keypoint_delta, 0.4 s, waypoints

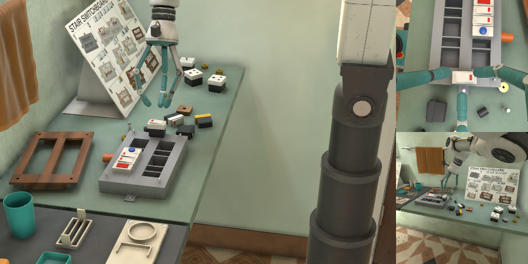R -103 654 1307, -7 90 -43, -79 21 58, 37, tips 0 -25 199, 21 12 199, -22 13 200. Base. Camera 779, 0 49 87, 100 1 0

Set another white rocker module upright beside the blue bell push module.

R493490451530536603501512568t500501500i500500500m500500500 B500500500
